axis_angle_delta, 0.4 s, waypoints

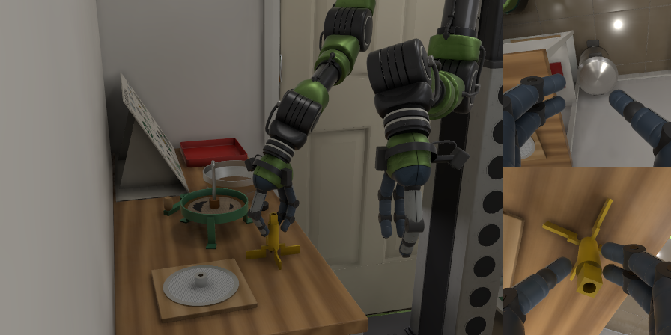R 487 260 71, 0 0 -100, -86 -51 0, 27, tips 0 -23 145, 12 21 146, -12 22 147. L 387 610 208, 0 0 -100, 17 98 0, 39, tips 0 29 146, 12 -28 147, -12 -27 147. Base. Camera 737 1267 569, -19 -92 -34, -98 20 -1

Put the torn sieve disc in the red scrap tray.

right position: 1.1 -1.8 7.9; rotation: 0.00 0.00 -1.00 9.3; gripper: 2.8; thumb: 0.0 -0.2 0.0; index: 0.0 0.1 0.0; middle: 0.0 0.2 0.0
left position: 6.1 -6.0 -2.3; rotation: -0.01 0.01 -1.00 11.0; gripper: 4.0; thumb: 0.0 0.0 0.0; index: 0.0 0.0 0.0; middle: 0.0 0.0 0.0
base: 0.0 0.0 0.0
